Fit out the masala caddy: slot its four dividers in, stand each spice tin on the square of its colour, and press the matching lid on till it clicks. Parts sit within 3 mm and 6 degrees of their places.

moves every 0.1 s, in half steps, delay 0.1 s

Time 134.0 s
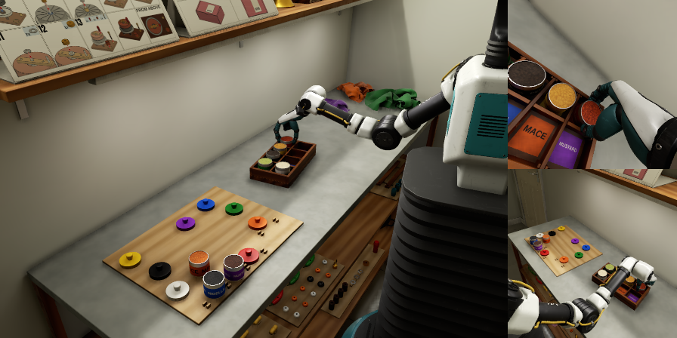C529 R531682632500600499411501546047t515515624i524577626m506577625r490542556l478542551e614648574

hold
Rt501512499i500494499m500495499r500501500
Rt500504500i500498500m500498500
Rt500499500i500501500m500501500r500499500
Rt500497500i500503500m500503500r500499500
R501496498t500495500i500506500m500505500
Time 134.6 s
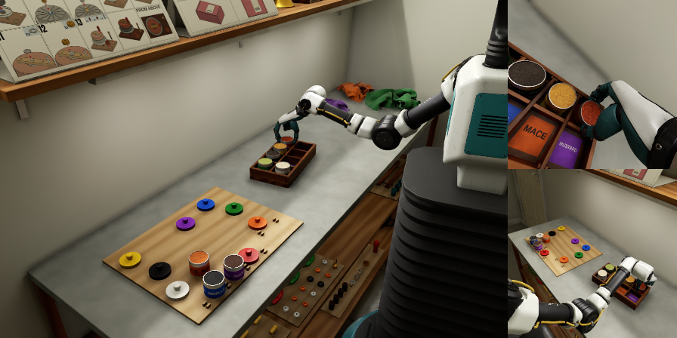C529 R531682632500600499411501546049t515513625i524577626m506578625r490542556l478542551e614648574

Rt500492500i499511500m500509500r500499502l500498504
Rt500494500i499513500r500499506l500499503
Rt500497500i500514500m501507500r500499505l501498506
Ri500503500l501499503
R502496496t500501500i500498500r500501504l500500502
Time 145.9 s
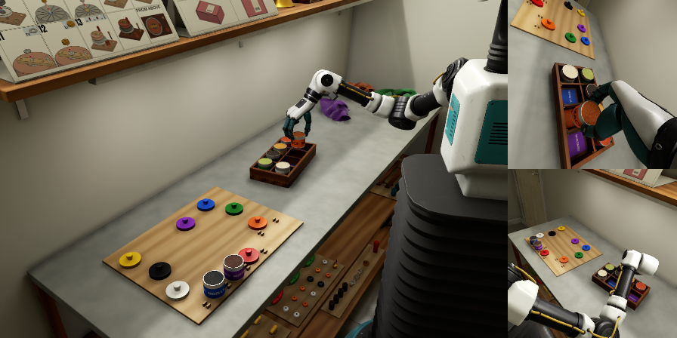C529 R540666609500600500409500458047t515515625i524577625m507577625r490543556l478542551e632638592

hold
hold
hold
hold
hold
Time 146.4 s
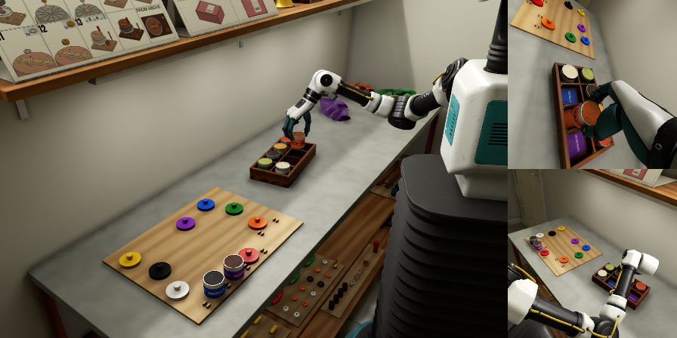C529 R540667610500600500409500458047t515515625i524577625m507577625r490543556l478542551e632638592

hold
hold
hold
R498516495500498500500
R495536491498496499500
R495562491
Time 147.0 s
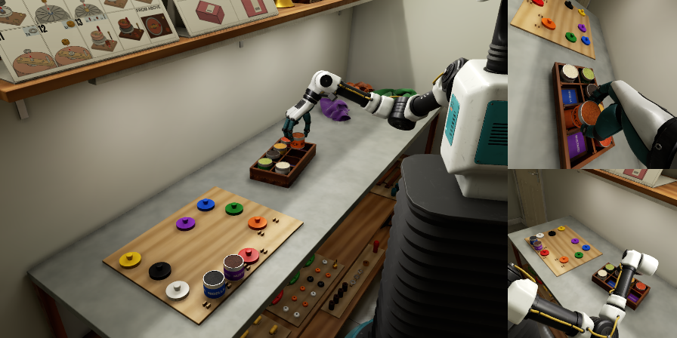C529 R540669609500600500409500458047t515515625i524577625m507577625r490543556l478542551e631639592

R498570495
R502560496
R503540497
R501514498
hold
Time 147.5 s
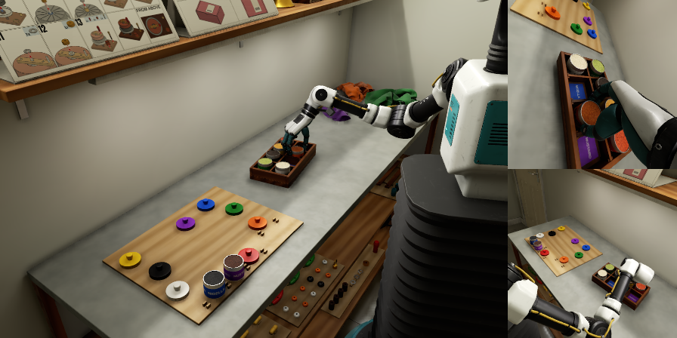C529 R539682609501600499410500457047t515515625i524577625m507577625r490543556l478542551e630644587

hold
Rt500512498i499494499m500494499
R501496498t500504500i500498500m500498500
Rt500499500i500501500m500501500
R501490498t500497500i500504500m500503500
R501470498t500496500i500505500m500505500
R498442495499502502500t500492500i500509500m500509500r500498504l500499504
R482422481499510502500t500495500r500499504l500499503
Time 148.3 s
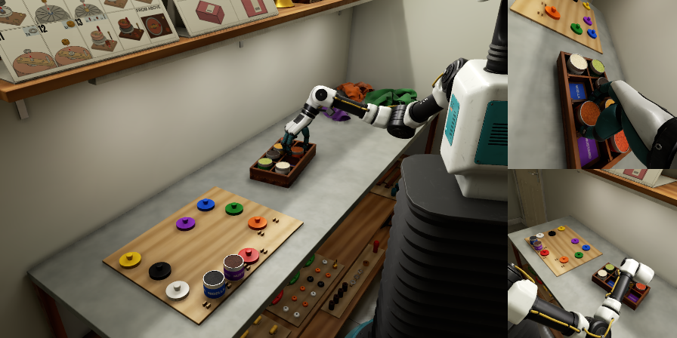C529 R539681609501600499410500457054t515511625i524580625m507580625r490543556l478542551e630644587

R466418463500520500500m500504500r500498507l501498506
R444440444500530500500i500501500l500500503
R430468431500536500500r500500504l500500503
R424492426500540500500r500500502l500500502
R424498426503542499500r500500502
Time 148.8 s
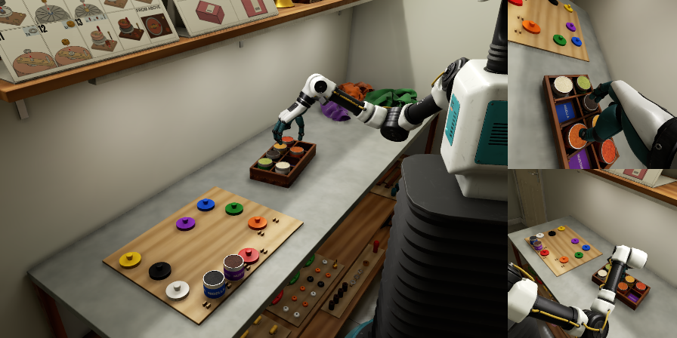C529 R530667600500600498404499473066t515506625i524587625m507587625r490541563l478540557e621647581

R425498427503542499500
R425496427503542499500t500501500r500500501l501500501
R425496427502540501500r500500501
R425496427502540501500
R425498427502540501500l500499501
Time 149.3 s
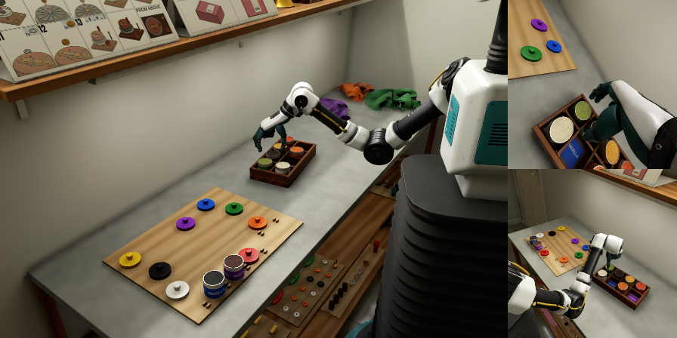C529 R512667583500600499400500507065t515506624i524587625m507587625r490541566l479540559e600653554

R425496429503542499500
R425496429503542499500
R425496429502540501500
R438498439502534501500
R452496452502528501500
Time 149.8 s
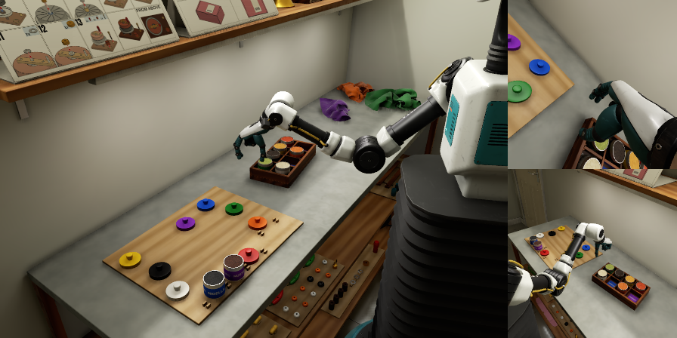C529 R493667566500600499408501539065t515507624i524587625m507587625r490540566l478539560e585647531

R474496471
R489496486502506501500
hold
hold
hold
